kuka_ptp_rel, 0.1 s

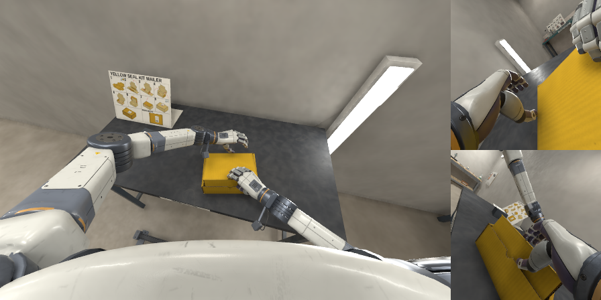R joints -9 38 -40 117 -2 -7 23, 397 -39 122, 47 45 -75, 52 54 66, 49, tips 13 15 124, 21 80 125, 4 78 125, -12 78 122, -27 80 109. L joints 65 19 -102 61 -7 33 69, 580 -68 119, 8 -53 -85, -9 84 -53, 60, tips 16 -10 124, 21 -84 126, 4 -84 126, -13 -85 121, -27 -87 109. Torso joints 884. Base. Head 0 54. Camera 123 0 727, 59 0 -81, 0 -100 0

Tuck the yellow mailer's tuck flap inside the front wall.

R: PTP_REL {A1 0.62, A2 0.01, A3 -1.11, A4 0.44, A5 0.30, A6 -3.39, A7 -0.23}
R: GRIP(46.2)
R: SET_index({index_x 0.1, index_y -1.2, index_z 0.3})
L: GRIP(63.4)
